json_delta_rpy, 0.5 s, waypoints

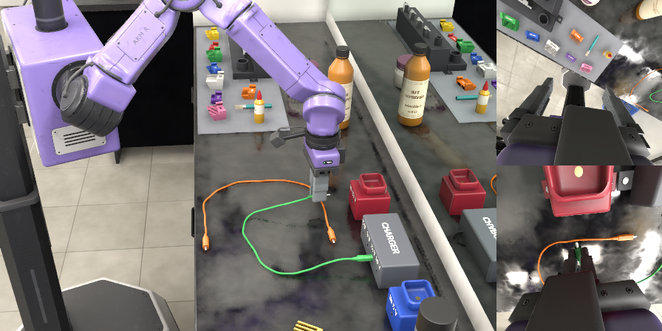R 465 -450 45, 0 0 -100, -26 -97 0, 11. L 476 53 305, 0 0 -100, 0 -100 0, 94. Base. Camera -99 -1347 817, 34 76 -56, 91 -42 -1

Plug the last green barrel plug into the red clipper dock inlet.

{"right": {"position": {"x": 31.5, "y": -21.7, "z": -9.5}, "rotation": {"roll": -0.1, "pitch": 0.1, "yaw": -5.2}, "grip": 0.00}, "left": {"position": {"x": 0.0, "y": 0.4, "z": 0.0}}, "base": {"forward": -0.1, "left": 0.0, "turn_left": 0.0}}
